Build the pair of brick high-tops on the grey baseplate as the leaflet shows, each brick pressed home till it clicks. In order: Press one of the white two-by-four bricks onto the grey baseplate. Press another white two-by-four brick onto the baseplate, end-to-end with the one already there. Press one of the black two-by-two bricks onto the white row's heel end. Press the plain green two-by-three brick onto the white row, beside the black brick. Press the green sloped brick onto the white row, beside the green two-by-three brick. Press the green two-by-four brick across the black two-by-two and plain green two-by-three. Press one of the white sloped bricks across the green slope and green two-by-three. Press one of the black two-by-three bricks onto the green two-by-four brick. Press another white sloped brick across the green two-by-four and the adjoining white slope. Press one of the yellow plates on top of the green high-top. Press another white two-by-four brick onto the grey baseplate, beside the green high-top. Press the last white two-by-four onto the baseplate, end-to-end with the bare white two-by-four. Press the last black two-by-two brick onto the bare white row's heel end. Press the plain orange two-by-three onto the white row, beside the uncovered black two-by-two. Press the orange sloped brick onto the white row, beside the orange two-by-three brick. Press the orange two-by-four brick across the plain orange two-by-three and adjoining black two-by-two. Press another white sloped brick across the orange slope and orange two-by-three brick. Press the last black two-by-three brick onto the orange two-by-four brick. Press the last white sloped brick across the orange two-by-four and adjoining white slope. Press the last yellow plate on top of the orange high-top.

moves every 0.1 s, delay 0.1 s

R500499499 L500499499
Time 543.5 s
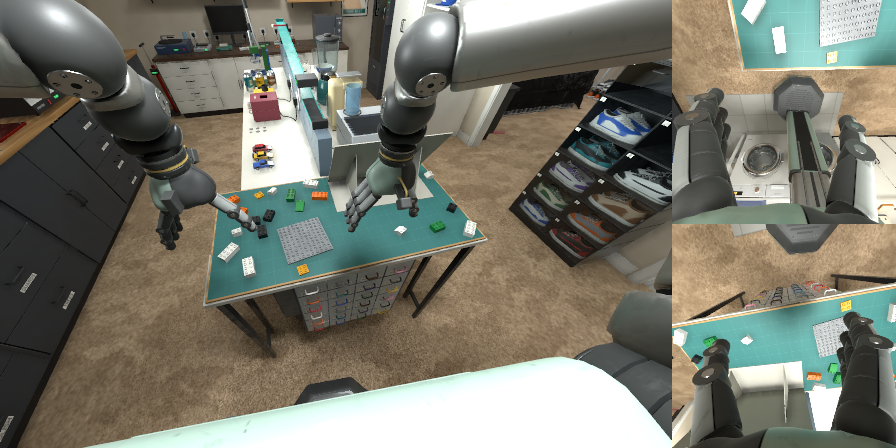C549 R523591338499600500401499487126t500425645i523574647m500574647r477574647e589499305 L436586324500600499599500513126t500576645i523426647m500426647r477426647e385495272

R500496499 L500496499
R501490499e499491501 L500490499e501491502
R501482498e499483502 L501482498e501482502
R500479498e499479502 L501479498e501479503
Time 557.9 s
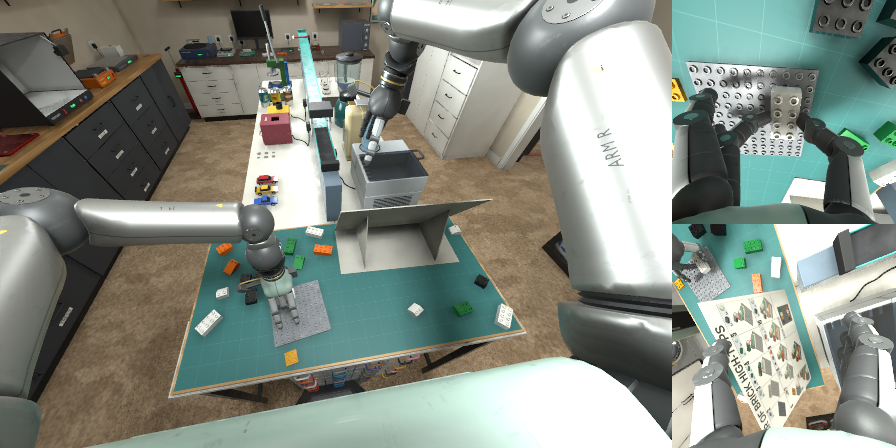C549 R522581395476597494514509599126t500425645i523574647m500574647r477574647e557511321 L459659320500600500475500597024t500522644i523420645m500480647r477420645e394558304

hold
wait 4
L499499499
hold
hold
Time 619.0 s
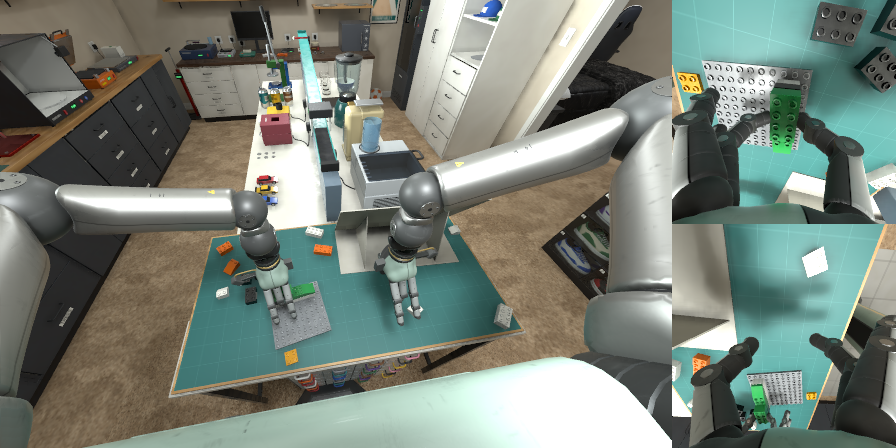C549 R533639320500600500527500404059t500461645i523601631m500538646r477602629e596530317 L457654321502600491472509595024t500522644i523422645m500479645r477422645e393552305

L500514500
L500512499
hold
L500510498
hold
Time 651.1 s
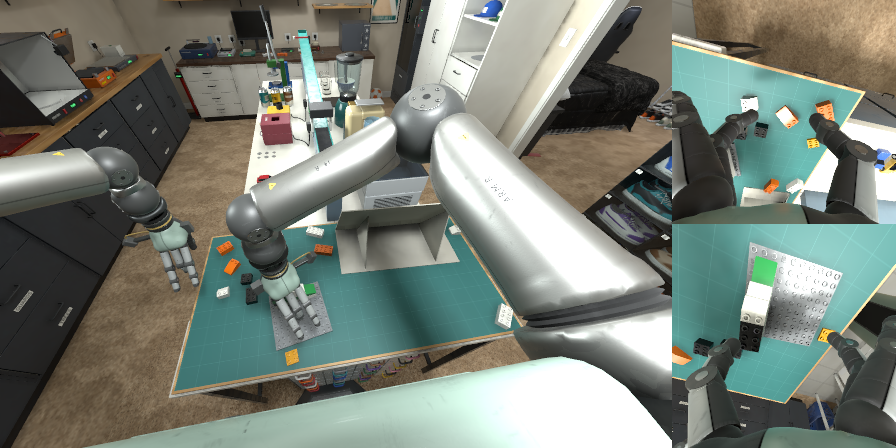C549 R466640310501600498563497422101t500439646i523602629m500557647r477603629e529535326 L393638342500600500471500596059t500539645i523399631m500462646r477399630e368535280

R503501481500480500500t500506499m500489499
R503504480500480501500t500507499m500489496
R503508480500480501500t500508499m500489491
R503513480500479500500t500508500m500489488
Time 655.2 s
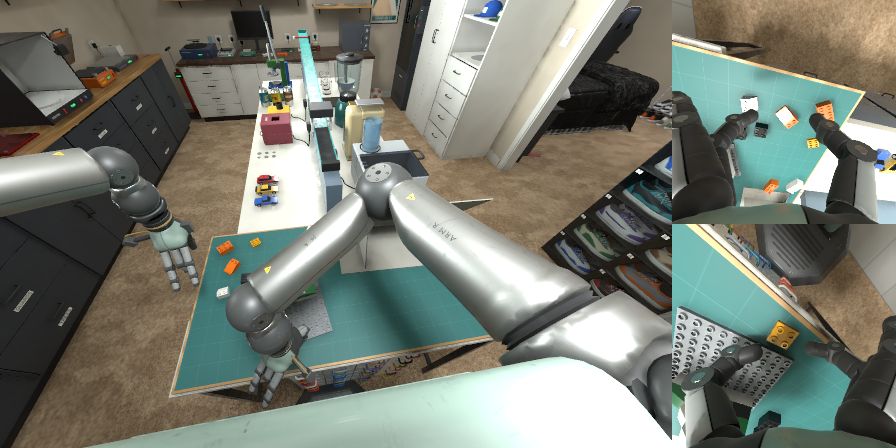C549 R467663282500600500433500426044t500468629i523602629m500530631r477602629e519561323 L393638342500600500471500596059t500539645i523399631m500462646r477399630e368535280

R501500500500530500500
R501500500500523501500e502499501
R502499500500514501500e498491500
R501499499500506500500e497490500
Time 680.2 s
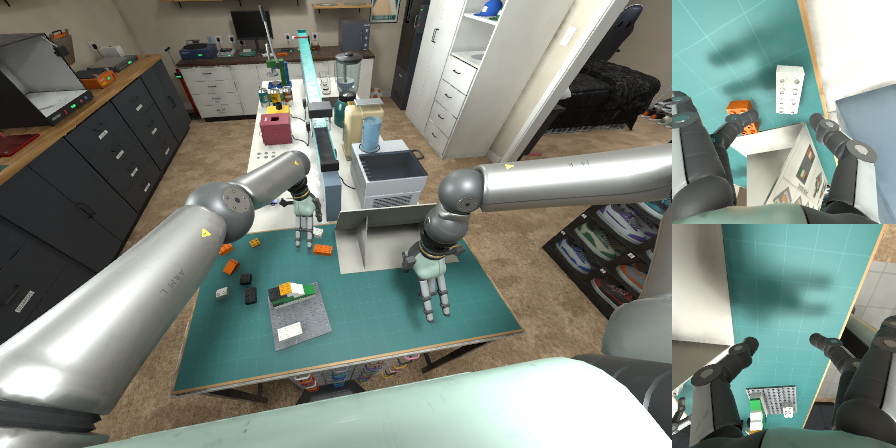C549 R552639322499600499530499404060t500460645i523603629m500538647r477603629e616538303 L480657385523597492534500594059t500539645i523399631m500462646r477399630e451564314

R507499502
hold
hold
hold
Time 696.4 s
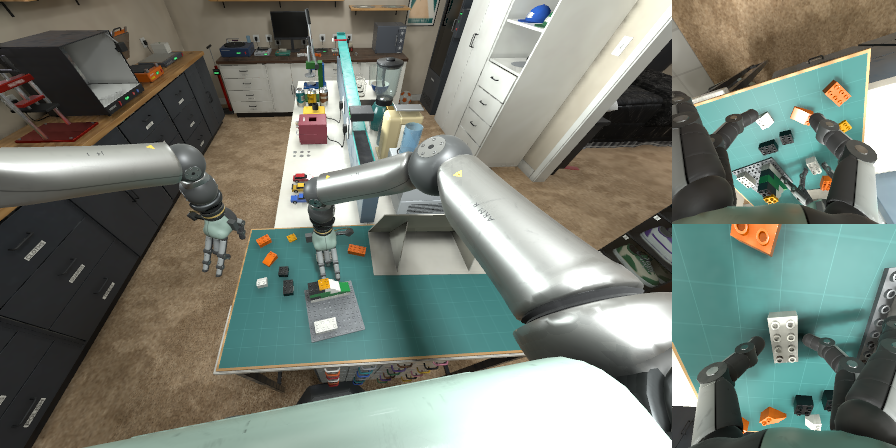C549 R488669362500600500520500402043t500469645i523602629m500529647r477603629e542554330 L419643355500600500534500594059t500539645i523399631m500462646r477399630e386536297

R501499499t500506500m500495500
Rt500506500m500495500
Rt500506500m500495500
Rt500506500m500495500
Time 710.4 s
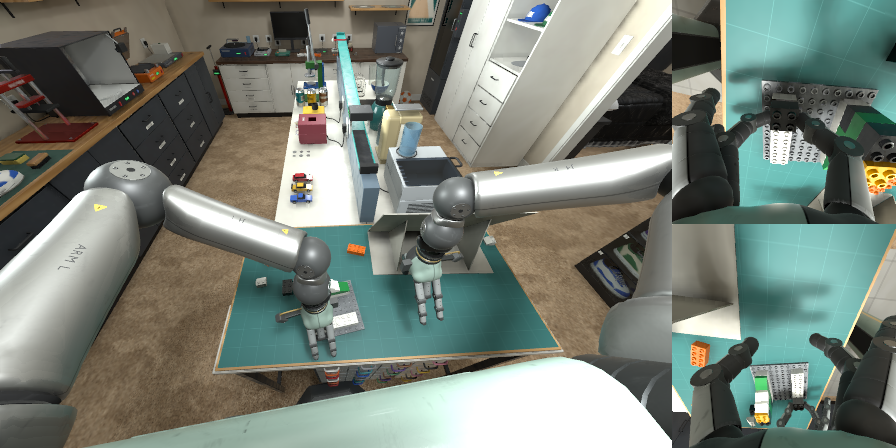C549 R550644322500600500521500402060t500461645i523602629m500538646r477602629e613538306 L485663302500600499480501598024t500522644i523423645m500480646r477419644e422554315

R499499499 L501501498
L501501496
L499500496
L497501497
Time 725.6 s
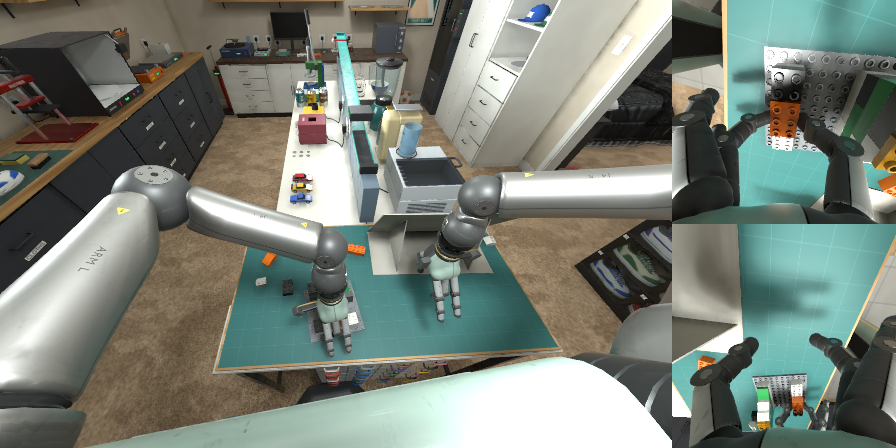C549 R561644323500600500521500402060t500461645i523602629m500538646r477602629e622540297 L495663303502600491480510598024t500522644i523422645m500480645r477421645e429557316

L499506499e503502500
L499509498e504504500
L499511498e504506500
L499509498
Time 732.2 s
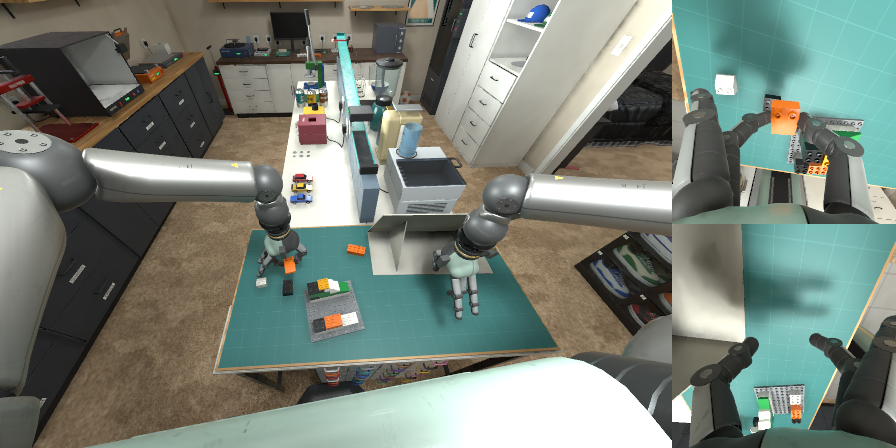C549 R573645325500600500521500402060t500461645i523602629m500538646r477602629e629543286 L463648341500600500596500527024t500523644i523414642m500481647r477411640e405541310

L536481468500462500500e518497506
L536488468499462499500e525494507
L537496468499462499500r500503502e529498508
L537501468499462500500r500504502e532500508
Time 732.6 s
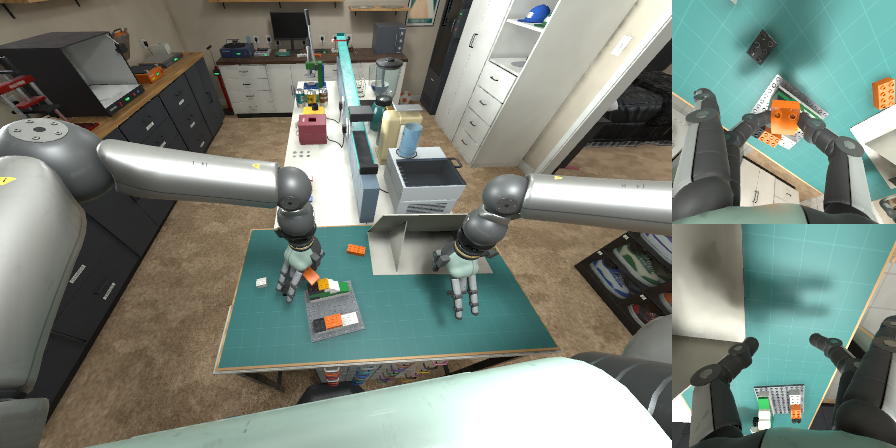C549 R573645325500600500521500402060t500461645i523602629m500538646r477602629e629543287 L480641328500600501565500576024t500523644i523416643m500481647r477415642e413538312

L536509468499463500500e534505508
L535516469500463500500e534515508
L534524471500465500500e534525507
L530527474500469499500r500502501
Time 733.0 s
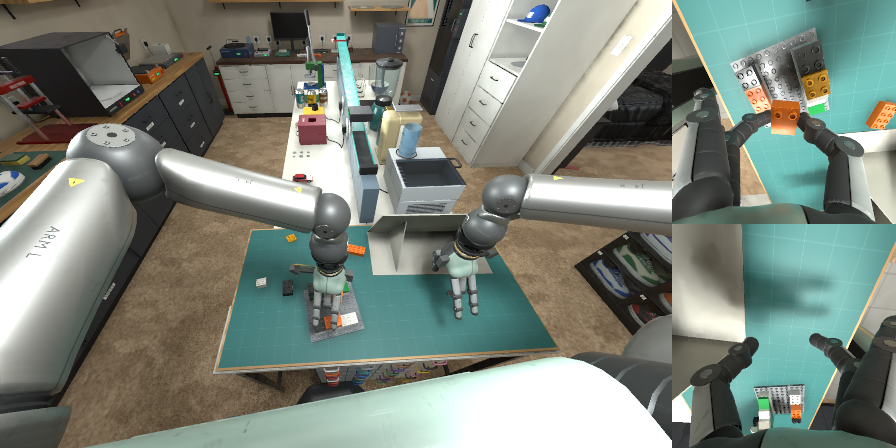C549 R573645325500600500521500402060t500461645i523602629m500538646r477602629e628543287 L495647314499600500515500599024t500523644i523416643m500481647r477419644e428542315

L523524480500476499500
L515519486500483500500
L507513491500490500500
L502506496
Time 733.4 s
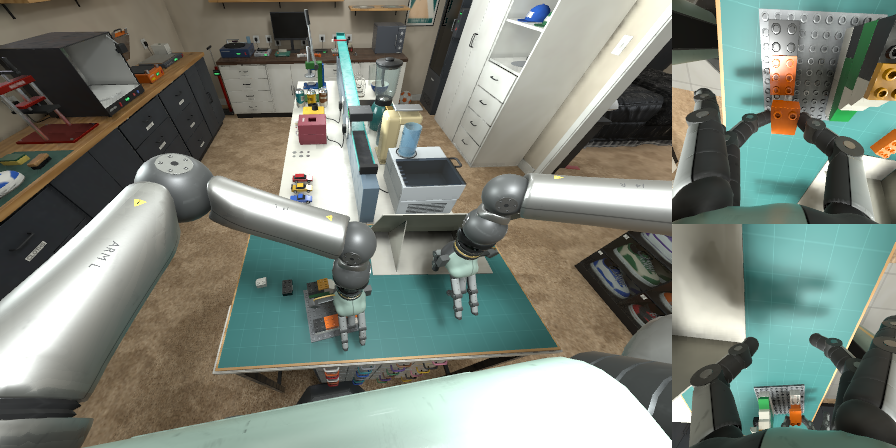C549 R573645325500600500521500402060t500461645i523602629m500538646r477602629e628543287 L505656306499600500482500598024t500523644i523416643m500481647r477421645e439553316

L500502498
L499500499500500499500
hold
hold
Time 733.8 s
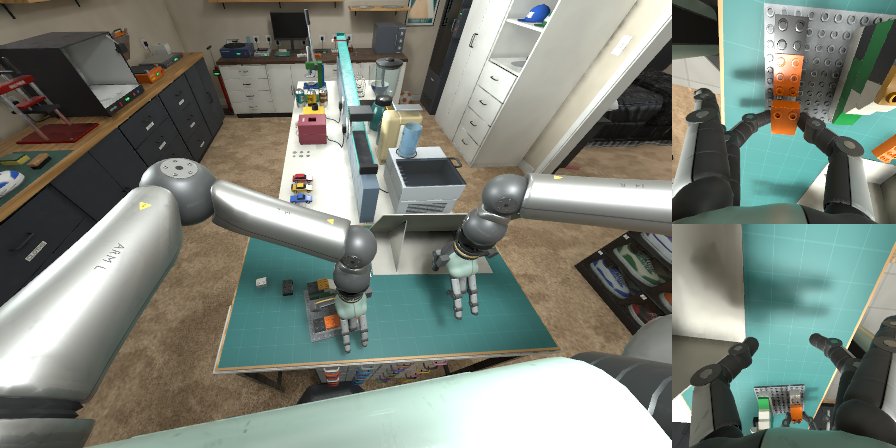C549 R573645325500600500521500402060t500461645i523602629m500538646r477602629e628543287 L505657306500600500480500598024t500523644i523416643m500481647r477421645e440554316

hold
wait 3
L500502499499499501500
L500505499498499501500
L500510498498500501500
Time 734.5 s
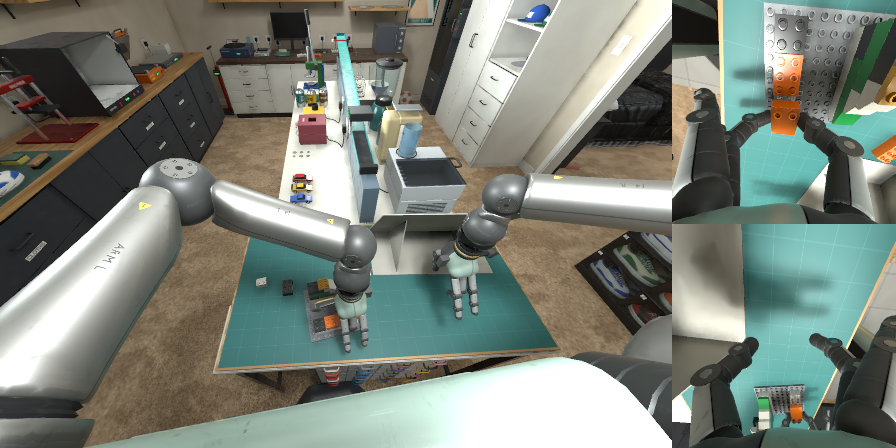C549 R573645325500600500521500402060t500461645i523602629m500538646r477602629e628543287 L505657306500600499480501598024t500523644i523416643m500481647r477421645e440555316

L499514498
L498512498
L497506499
L498502500
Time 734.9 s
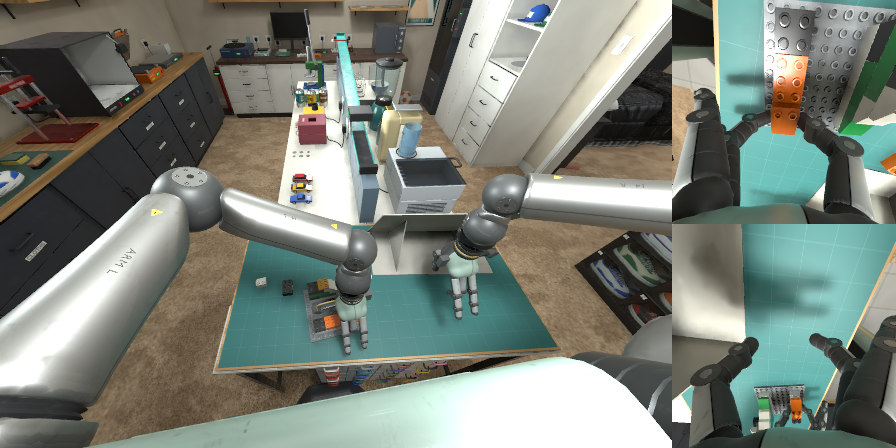C549 R573645325500600500520500402060t500461645i523602629m500538646r477602629e628543287 L505663305498600497480503598024t500523644i523416643m500481647r477421645e441558316

L499500501
L499499498
L500499496
L499500496
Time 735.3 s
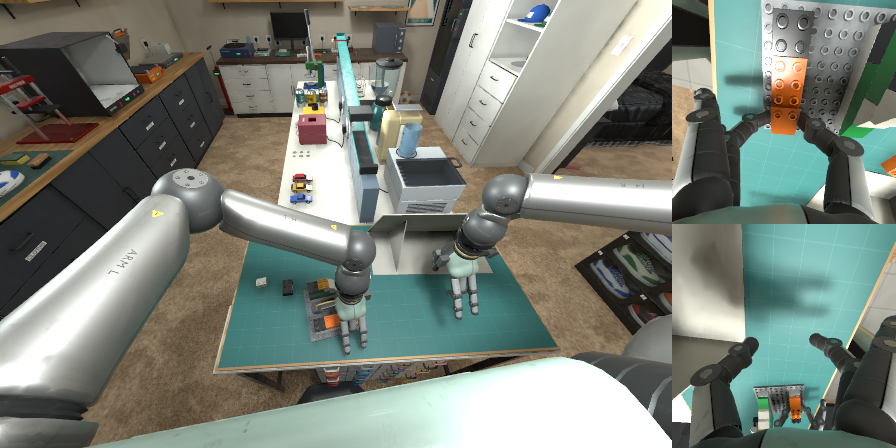C549 R573645325500600500521500402060t500461645i523602629m500538646r477602629e628543287 L505664306498600497480503598024t500523644i523416643m500481647r477421645e441559316

L498500498
L498499500
L498500502
L499503501
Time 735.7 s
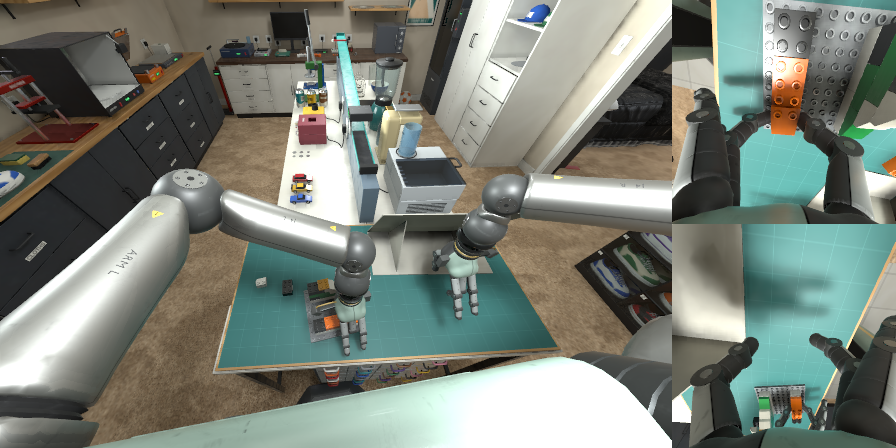C549 R573645325500600500521500402060t500461645i523602629m500538646r477602629e628543287 L505664305499600497480503598024t500523644i523416643m500481647r477421645e441559316

L499506499
L499508498
L500511498
hold
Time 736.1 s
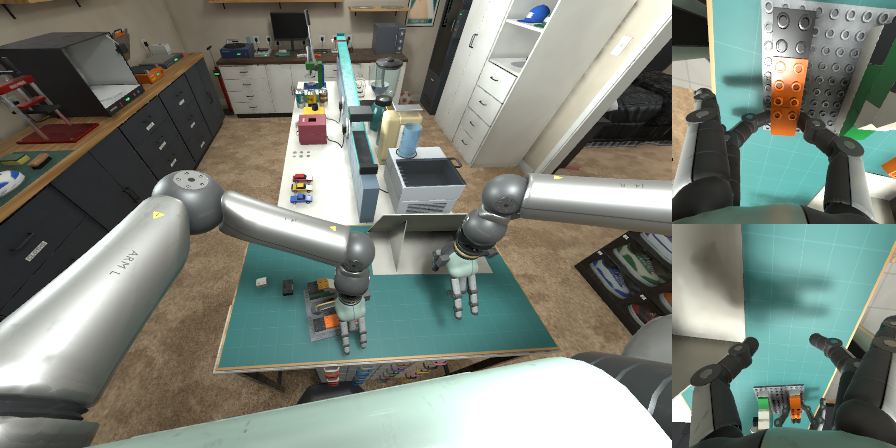C549 R573645325500600500521500402060t500461645i523602629m500538646r477602629e628543287 L505665306499600497480502598024t500522644i523416643m500480646r477421645e441560316

L499508498
hold
hold
R507498497 L499505498t500484494i500497498m500526489
R516497494 L499503498t500501500i500499500m500501500
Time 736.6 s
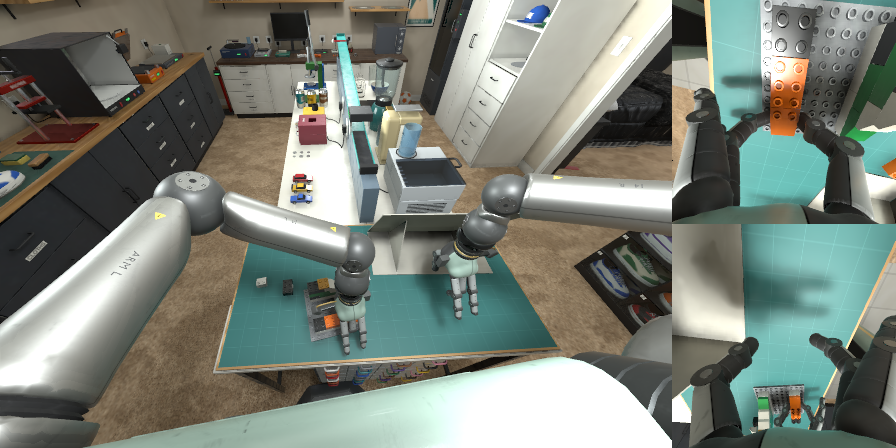C549 R574645325500600500521500402060t500461645i523602629m500538646r477602629e629543287 L505665306499600497480502598024t500522644i523416643m500480646r477421645e441560316

R526497489 L499501498m500500501
R532498486 L499500498t500501500
R532499486 Lm500501500
R526501488 L499499497t500501500m500500499r500498499
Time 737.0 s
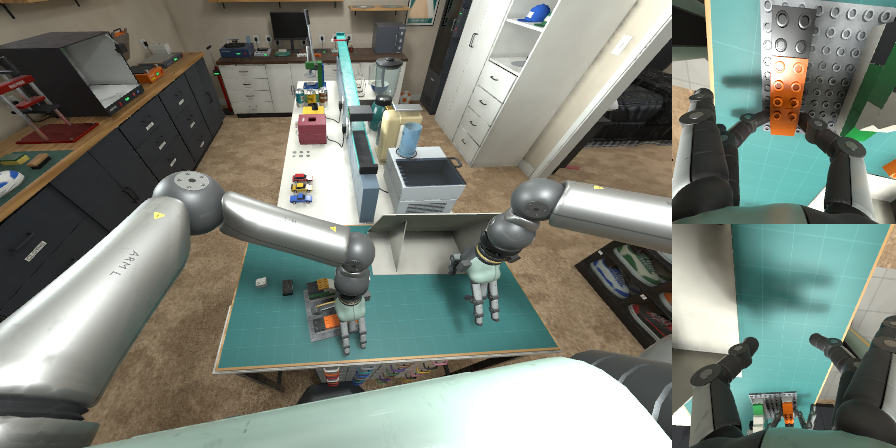C549 R586644320500600500520501402060t500461645i523602629m500538646r477602629e634548274 L504665306498600497480503598029t500524644i523416643m500478647r477421645e441560316

R516501492 L499498498t500505500i500496497m500495499r500495497
R508500496 L499496499t500510501i500489493m500489499r500487492
L499489502t500515501m500487500r500486492
R500500498 L500482506501501499500t500514501i500489492m500488500r500487491
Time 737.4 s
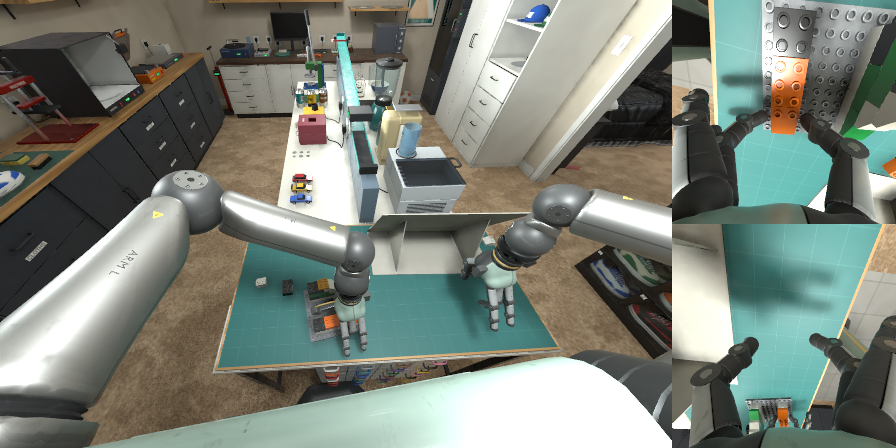C549 R592645318500600501521501402060t500461645i523602629m500538646r477602629e637552265 L504664306499600497480503598040t500530644i523410639m500472646r477414641e441559316

L503479519502504496500t500509500i500492493r500488491
R499499498 L505479533502507493500t500503500i500492494r500494495
L506484545502509490500i500494495r500496497e484486501
L507492552502510489500r500496497
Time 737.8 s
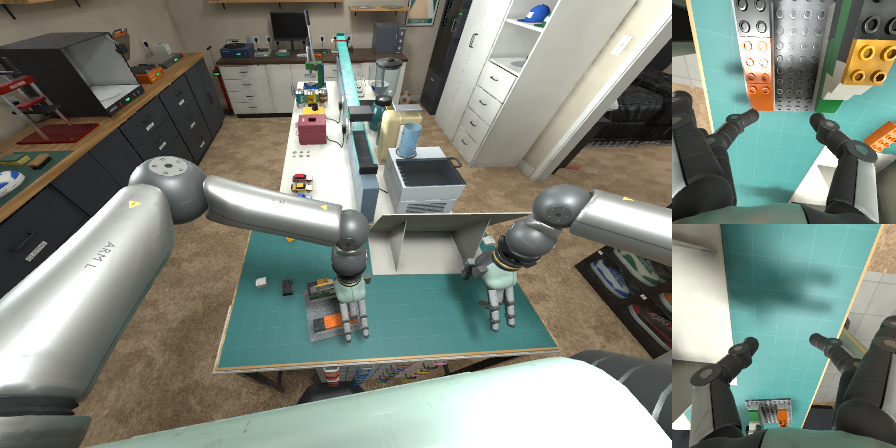C549 R593645317500600500520500402060t500461645i523602629m500538646r477602629e637552264 L506656314504600499486502599059t500540645i523402632m500463646r477403634e436554316

L507498553501510489500r500496496
L507501553501511489500
L507503552502511489500r500496496
L508505551501510489500r500498498
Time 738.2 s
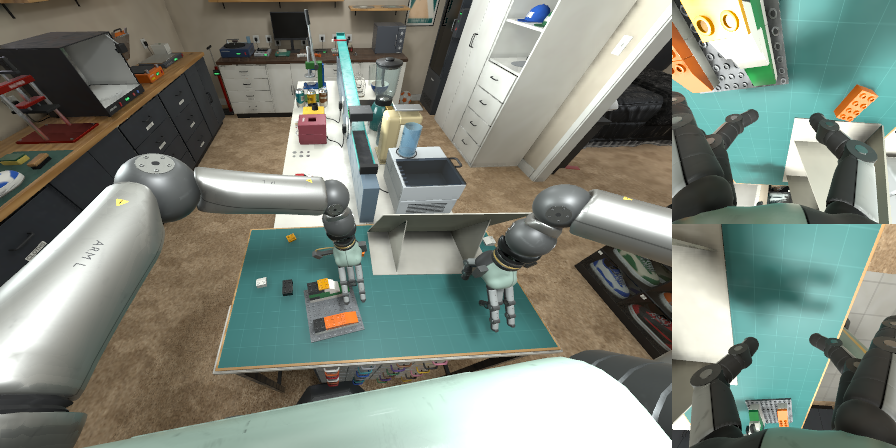C549 R593645317500600500520500402060t500461645i523602629m500538646r477602629e638552264 L511655341522598497504502600060t500540645i523397629m500462646r477402633e433553316

L507509550500510489500
L506512545500509490500
L505514536501507492500r500495495
L504512525501505494500
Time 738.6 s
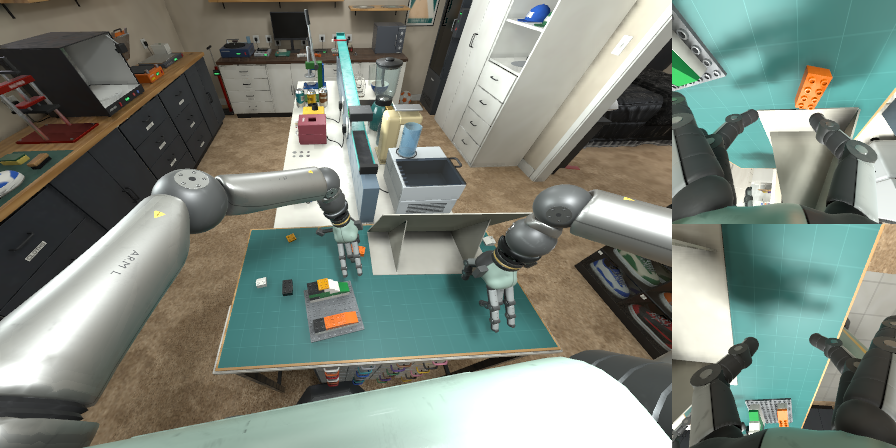C549 R593645317500600500520500402060t500461645i523602629m500538646r477602629e638552264 L516660362536593492519501598060t500540645i523398629m500462646r477403634e441559316

L501507514
L499503506501501499500
L499501501501500499500
hold
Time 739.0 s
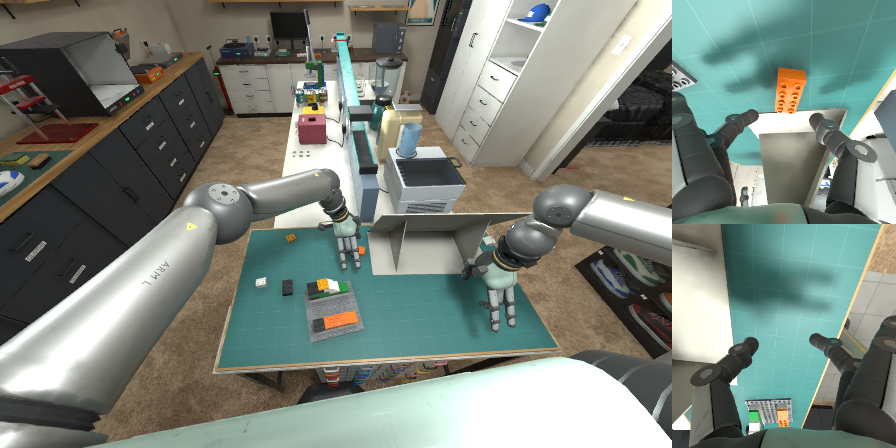C549 R592645317500600500520500402060t500461645i523602629m500538646r477602629e637552264 L516663368539592491523500597060t500540645i523398629m500462646r477402633e450564314

hold
hold
L498504500500502500500t500498500m500502500
L498509501500503500500t500495500m500505500
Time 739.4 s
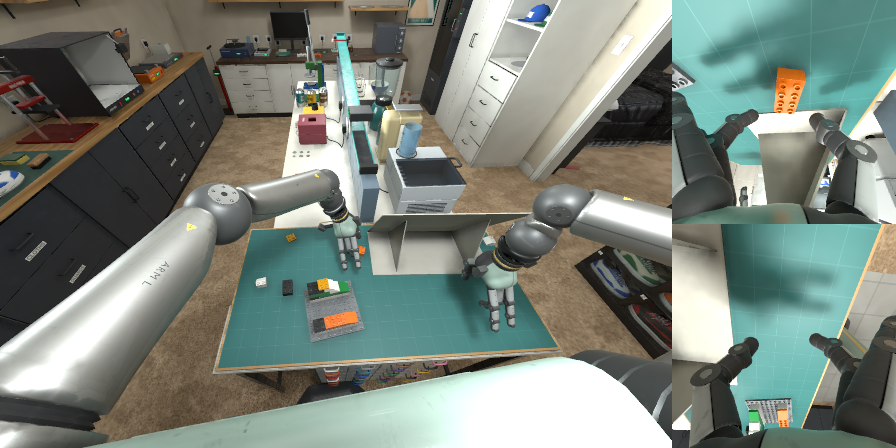C549 R593645317500600500520500402060t500461645i523602629m500538646r477602629e637552264 L517663368540591491523500597060t500540645i523398629m500462646r477402633e450564314

L499513500500503500500
L498514500500502500500t500495500m500505500
L498511499t500495500m500505500
L499506499501501500500t500495500m500505500
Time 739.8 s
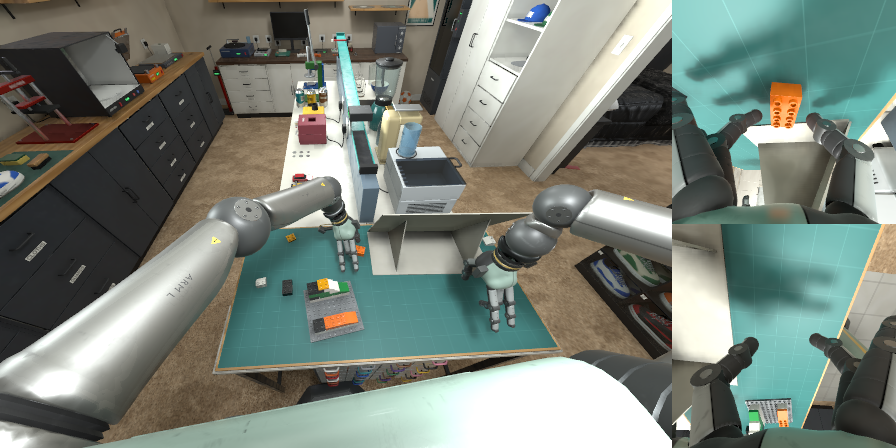C549 R592645317500600500520500402060t500461645i523602629m500538646r477602629e637552264 L516669369539591489527500596050t500535645i523398629m500467646r477402633e457569311

L499503498t500495500m500505500
Lt500495500m500505500
Lt500495500m500505500
Lt500495500m500505500
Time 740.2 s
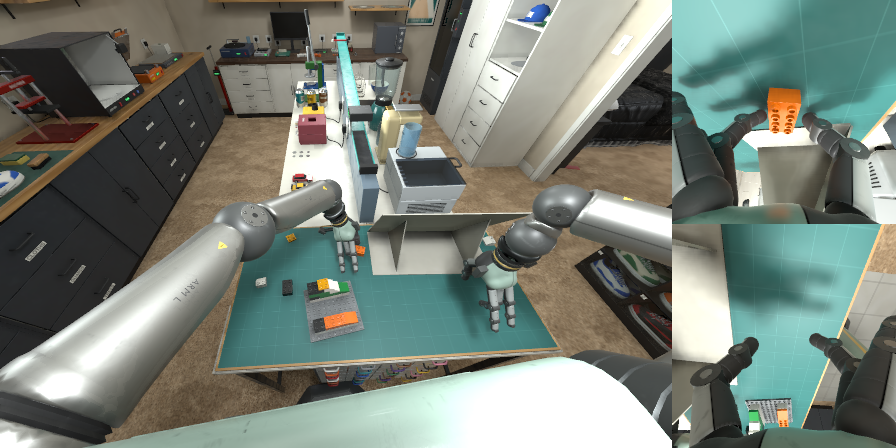C549 R592645317500600500520500402060t500461645i523602629m500538646r477602629e637552264 L516671369539591489527500596041t500531645i523398629m500472647r477402633e458571311

Lt500495500m500505500
Lt500495500m500505500
Lt500495500m500505500
L498497497t500498500m500501500
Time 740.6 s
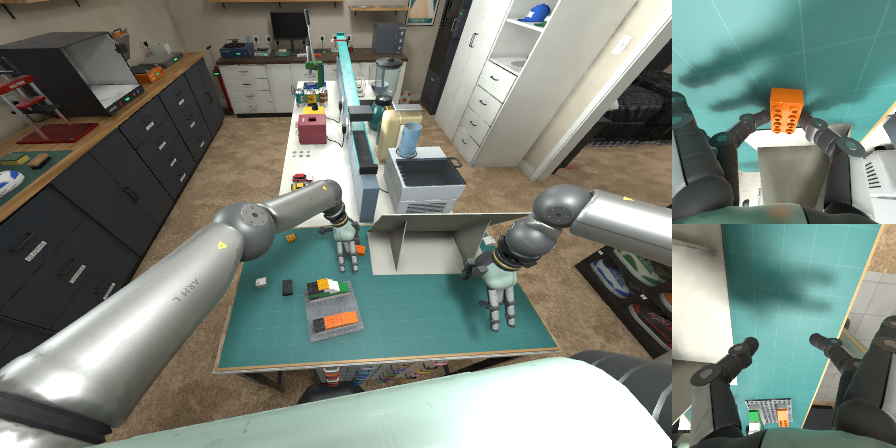C549 R592645317500600500520500402060t500461645i523602629m500538646r477602629e637552264 L516671369539591489527500596030t500525645i523398629m500478647r477402633e458571311

L497490496500499500500t500488496i500501501m500517494r500497497
L496481493t500477490i500504504m500534483r500499500
L493472483499497500500t500469484i500506505m500545472r500503502
L490466475499495500500i500507506r500505504e449482509
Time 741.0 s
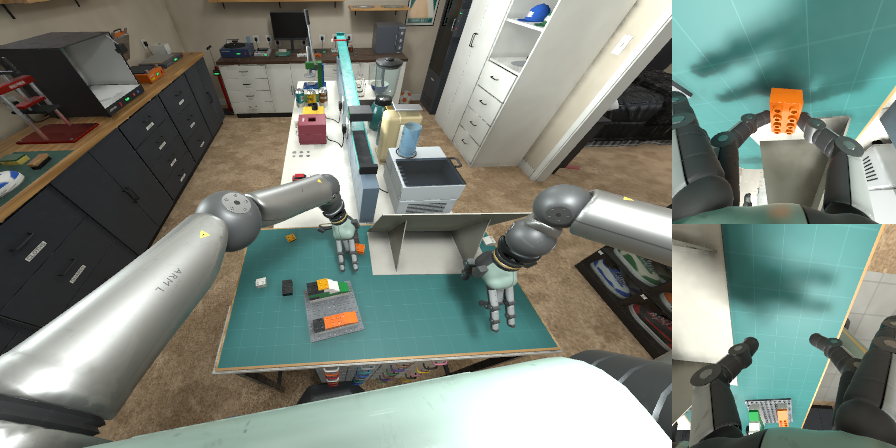C549 R592645317500600500520500402060t500461645i523602629m500538646r477602629e637552264 L515666367539591490526500597025t500523644i523399631m500480646r477402634e453567313

L487461468500494500500t500470485i500506505m500544473r500506505e441491503
L484459461500493500500i500506505r500507505e439494497
L482463456500492500500t500471486i500506505e444494493
L480470451499491500500e448494489
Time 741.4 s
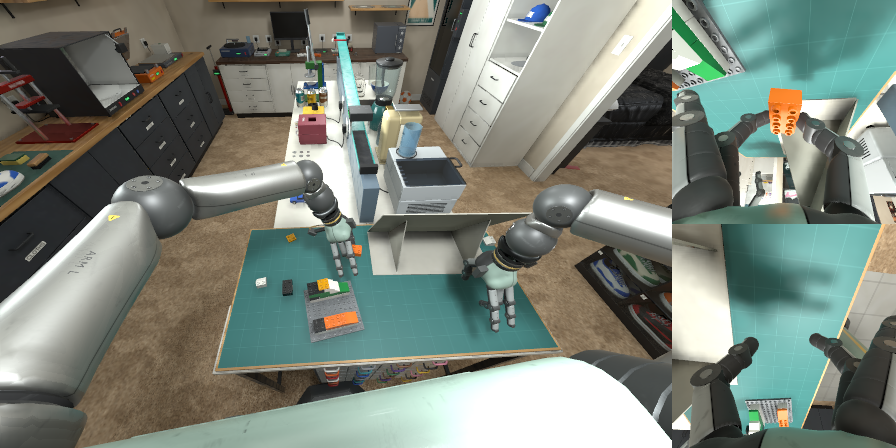C549 R593645317500600500520500402060t500461645i523602629m500538646r477602629e638552264 L510649353540592495515499599024t500522644i523407637m500479646r477409639e426561315

L479479446499490500500i500503502r500504502
L478488443499490500500e457510483
L478498442499490500500r500504502e461515481
L478506444499489499500i500499499m500545472r500505502e467513481
